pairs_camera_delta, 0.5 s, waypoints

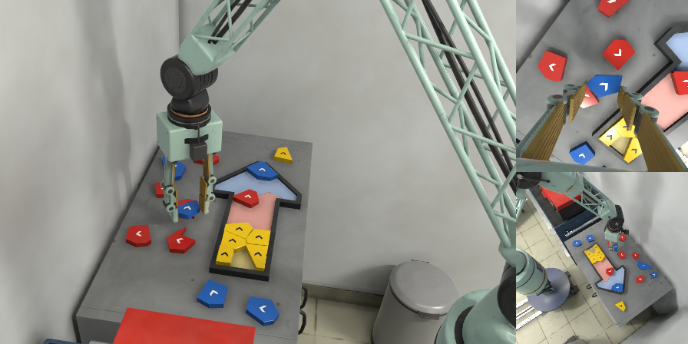R -162 80 1211, -8 81 58, 88 -22 42, 62. Base. Camera 886, 8 -80 -60

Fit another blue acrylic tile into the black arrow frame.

position x=+67 y=-70 z=+101 rotation rx=+1.1 ry=-3.7 rz=-3.2 grip=-9 | base forward=+0 left=+0 turn_left=+0.0
